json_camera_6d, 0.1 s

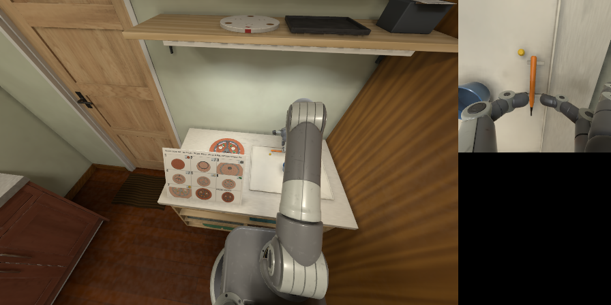R 366 -37 1037, 1 59 81, 13 -80 59, 18, tips 0 -22 158, 30 125 157, 0 20 160, -30 124 157. Base. Camera 1702, 0 -63 -77
{"arm": {"position": [0.366, -0.037, 1.037], "rotation": [-0.992, -0.097, 0.080, 0.125, -0.800, 0.586], "gripper": 0.018, "thumb": [0.000, -0.022, 0.158], "index": [0.030, 0.125, 0.157], "middle": [0.000, 0.020, 0.160], "ring": [-0.030, 0.124, 0.157]}, "base": [0.000, 0.000, 0.000]}

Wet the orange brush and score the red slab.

{"arm": {"position": [0.367, -0.024, 1.050], "rotation": [-0.992, -0.098, 0.080, 0.126, -0.800, 0.587], "gripper": 0.018, "thumb": [0.000, -0.021, 0.157], "index": [0.030, 0.125, 0.157], "middle": [0.000, 0.020, 0.160], "ring": [-0.030, 0.125, 0.157]}, "base": [0.000, 0.000, 0.000]}
